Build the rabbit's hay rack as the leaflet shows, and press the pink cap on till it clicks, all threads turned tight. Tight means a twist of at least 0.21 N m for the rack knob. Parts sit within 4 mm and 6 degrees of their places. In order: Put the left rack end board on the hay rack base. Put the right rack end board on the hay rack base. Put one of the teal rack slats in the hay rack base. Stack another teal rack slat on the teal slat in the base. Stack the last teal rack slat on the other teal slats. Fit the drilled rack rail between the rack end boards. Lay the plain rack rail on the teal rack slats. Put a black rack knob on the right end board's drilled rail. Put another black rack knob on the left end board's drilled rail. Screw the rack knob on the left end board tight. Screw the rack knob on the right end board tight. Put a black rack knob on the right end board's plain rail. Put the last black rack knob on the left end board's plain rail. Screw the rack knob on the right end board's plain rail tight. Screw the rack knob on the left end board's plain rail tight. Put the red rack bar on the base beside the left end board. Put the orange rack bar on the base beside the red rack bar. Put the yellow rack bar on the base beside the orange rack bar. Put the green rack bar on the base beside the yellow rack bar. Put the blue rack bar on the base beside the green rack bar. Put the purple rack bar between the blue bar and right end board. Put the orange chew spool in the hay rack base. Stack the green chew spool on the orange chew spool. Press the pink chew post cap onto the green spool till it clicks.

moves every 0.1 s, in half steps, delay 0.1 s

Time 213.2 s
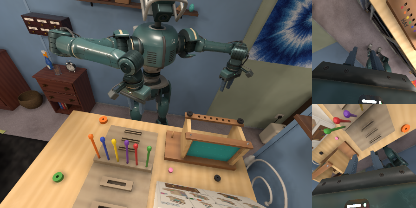C544 R491610353507600505414503551039e421559384 L614619414512599501412511455039e642584477

R399520474e441532533 L420460508519464530500e491480463
R399520474e446530534 L435460502516472522500e490480467
R399520474498502503500 L457470499510484513500e493476479
R400522475494504508500 L478482498505492507500e496478492
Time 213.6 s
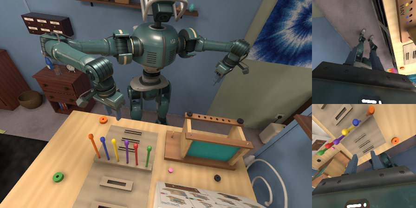C544 R466615346507600505414503551039e408566392 L595611417488598514426501433039e641580469

R400524475493506512500 Le498492496
R399526474492508514500 L498498499
R397528473489510514500
R397530473488510516500
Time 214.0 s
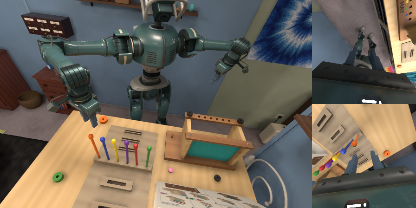C544 R443620340499600499417499556039e399572399 L594609416486598515428500431039e640577468

R399530474488510516500
R399532474488510516500
R397534475486510517500
R400534475486510517500
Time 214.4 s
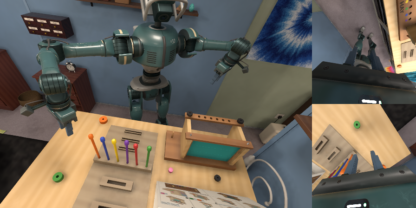C544 R421627334487599490422496562039e393578405 L594609416486598515428500431039e640577468

R400534475484510518500
R400536475484510518500
R400538478484510518500
R402538479482512516500
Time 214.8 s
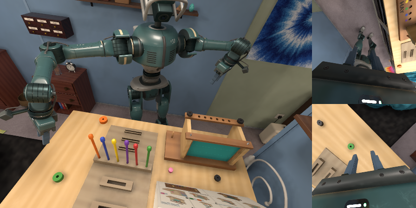C544 R401634330475595482427493568039e390583410 L594609416486598515428500431039e640577468

R402538479482510516500
R402540479482510516500
R405542479480510515500
R405544482482508514500
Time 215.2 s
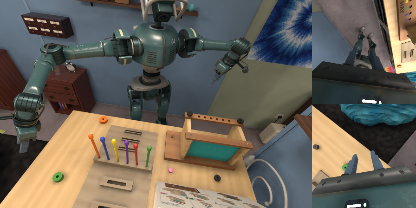C544 R376644324460587472434494575039e388586414 L594609416486598515428500431039e640577468

R407546483483508515500
R410546485482508514500
R421542487484506510500
R439536490488506509500
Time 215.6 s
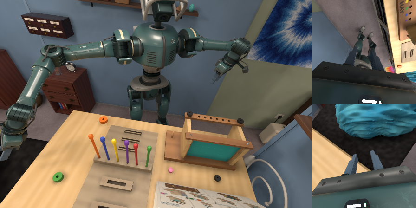C544 R355654321449578464439497580039e389587412 L594609416486598515428500431039e640577468

R462524493491504505500
R481512495
R493504499
hold
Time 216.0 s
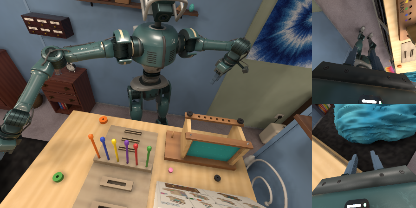C544 R347659320446574461441499581039e391587409 L594609416486598515428500431039e640577468

hold
R501500498
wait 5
R501502498 L501502498
hold
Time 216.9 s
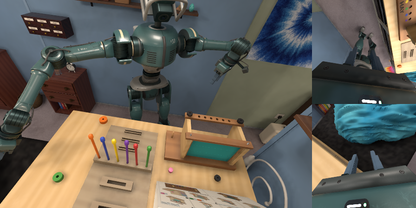C544 R347659320446574461441500581039e391587409 L594609416486598515427500431039e640577468

hold
hold
R500500500 B500500501
B497497508
B493491520
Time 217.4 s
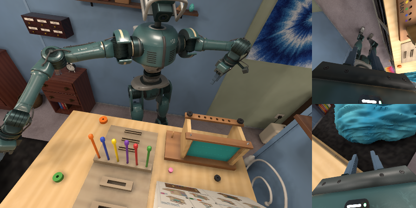C544 R348659320446574461441500581039e391587408 L594609416486598515428500431039e640577468

B488484534
B484478547
L497500500 B480473558
B477469565
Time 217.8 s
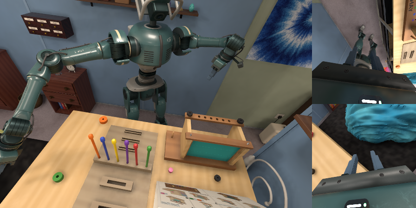C544 R359659304451574455432500573039e391587399 L591609430484598514436500423039e633577483

B476467569
B476466573
B477467571
B478468567
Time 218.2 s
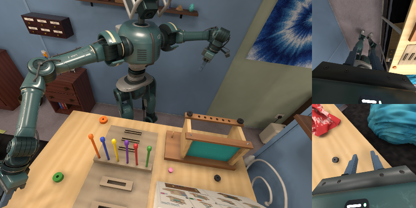C544 R382659280462574445418500557039e393587380 L582609453482598510455500411039e612578514

B479472560
B482477551
B487482540
B491487527
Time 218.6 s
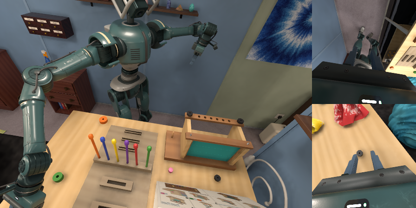C544 R404659265472574439409500542039e398587364 L571609470480598506471500404039e588578536

B496494513
hold
hold
hold
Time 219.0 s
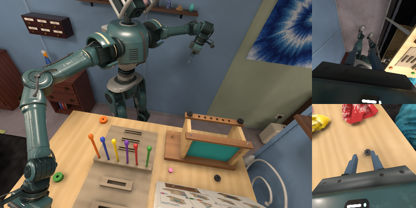C544 R410659262474574438408499538039e401587359 L569609473480598506474500403039e581577541

hold
R503508500
R507516498
R510520497
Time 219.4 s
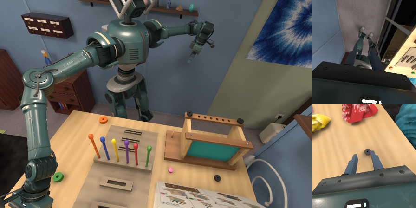C544 R410660262474574438408500538039e401587359 L569609473480598506474500403039e581577541

R510518497498500499500
R504512498
hold
hold
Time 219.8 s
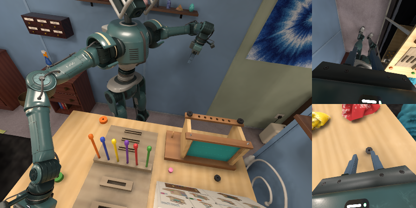C544 R412664261475574438408500538039e404588358 L569609473480598506474500403039e581577541

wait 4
R500498500
hold
hold
hold
R491510498500500500509
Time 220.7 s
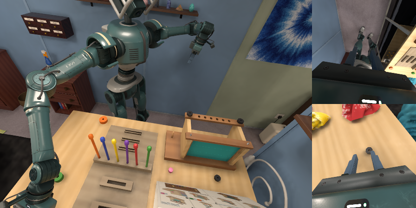C544 R412663261475574438408500538039e404588358 L569609473480598506474500403039e581577541

R482520494
R475534486e522522492
R471548482502500501500e537532486
R475552480e547540486
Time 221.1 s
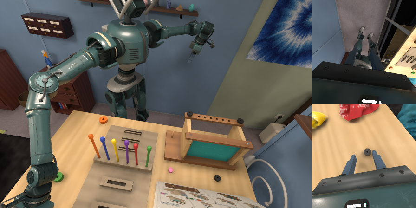C544 R408668259475574438408500538048e406590357 L569609473480598506474500403039e581577541

R486544476
R491534483
R496522489
R497510495
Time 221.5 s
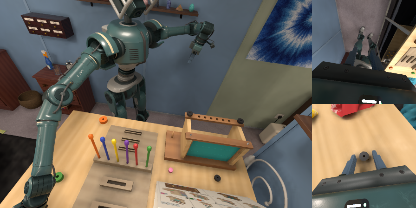C544 R404677255474575439408500538048e417600355 L569609473480598506474500403039e581578541

R500502497
hold
hold
hold
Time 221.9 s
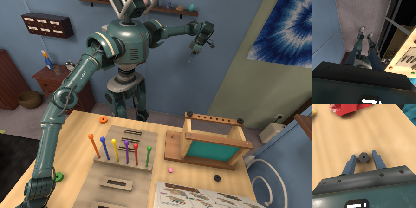C544 R404679254474575438408500538048e419603355 L569609473480598506474500403039e581578541

R500500500500500500460
R500500500500500500460
R500500500500500500460
R500500500500500500465
hold
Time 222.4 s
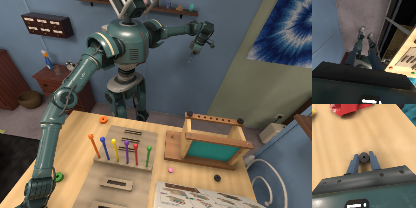C544 R404679254474575438408500538029e419603355 L569609473480598506474500403039e581578541

hold
R500494500
R500482500
R499464507502500497500
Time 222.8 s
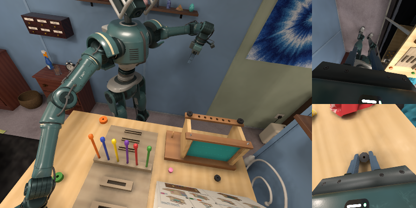C544 R404678254474574438408500538029e419602354 L569609473480598506474500403039e581578541

R502448520509498495500
R506438538515496491500
R511432557515496487500
R514430572515496487500
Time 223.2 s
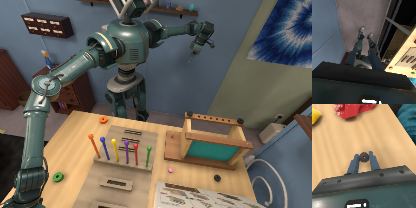C544 R405666260479580444407501537029e407591357 L569609473480598506474500403039e581578541

R517432579517496488500
R520434584517496491500
R522440588517496491500
R525444591517498491500
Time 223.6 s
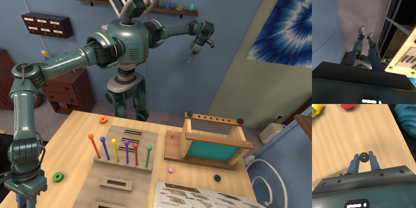C544 R409651278488587453406505534029e387588369 L569609473480598506474500403039e581578541

R530446595517498491500
R532452596517496491500e468508538
R535456598520496490500e473510535
R539462599522498492500e481512528
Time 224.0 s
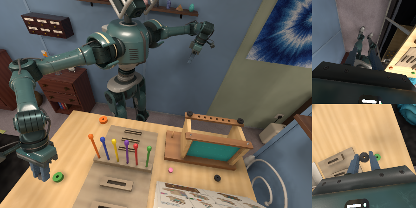C544 R415639299495593464406508533029e377589380 L569609473480598506474500403039e581577541

R543466600521498493500
R549470599521498493500
R552476599523498493500
R558484598523500493500e501500498
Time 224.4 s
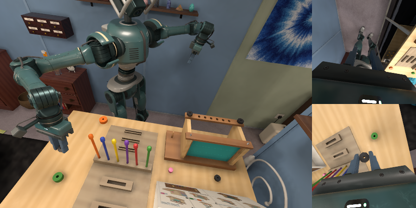C544 R425631321500597477406508533029e373590385 L569609473480598506474500403039e581577541

R562492597522500494500e506506492
R567498593522500494500
R575502589525500494500
R580512586524500496500
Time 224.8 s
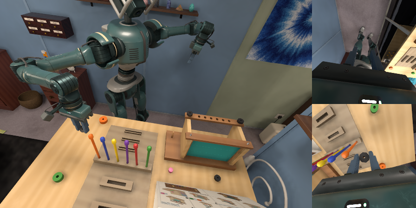C544 R437630339504599491406507534029e373591385 L569609473480598506474500403039e581577541

R584518578524502496500
R587522571524502496500
R590526563522502497500
R591528556520504498500
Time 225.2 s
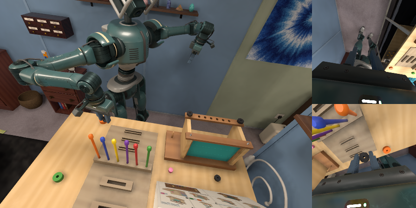C544 R457634358507599509407503536029e380588376 L569609473480598506474500403039e581577541

R585528547515504497500
R571522533511502499500
R548514520
R527508511
